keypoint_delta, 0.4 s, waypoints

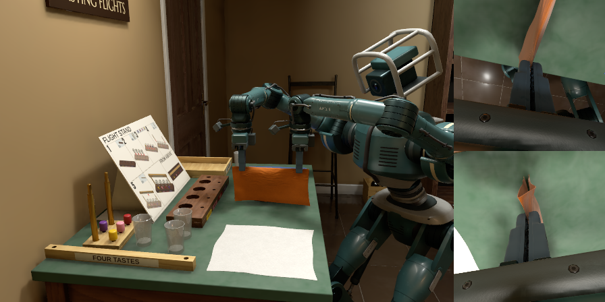R 42 361 1209, 1 100 0, 18 0 98, 2. L 224 362 1172, 0 100 1, 17 -1 99, 2. Base. Camera 488, -1 25 97, 100 3 0

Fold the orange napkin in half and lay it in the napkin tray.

R500487500501500504499500496 L500487500499500496501500504 B500500500
